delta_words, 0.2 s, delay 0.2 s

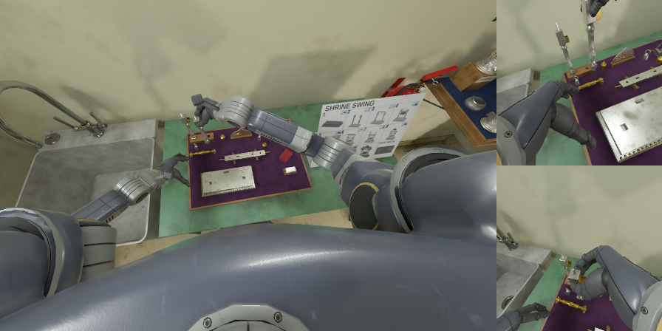R -185 509 394, -63 77 -10, -17 0 99, 17, tips 15 29 124, 23 61 126, 6 62 125, -10 40 57, -21 41 52. L -255 655 247, 42 91 7, 16 0 -99, 96, tips 15 12 123, 21 -106 124, 4 -106 125, -13 -107 122, -28 -104 102. Base. Head -9 67. Camera 751, 0 92 38, 100 0 0

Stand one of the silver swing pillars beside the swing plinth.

R right 11 up 10 near 98 tipaway 0 close 15t503517495i499491497m500493497r500501499l500500499 L right 0t500500500 E500500
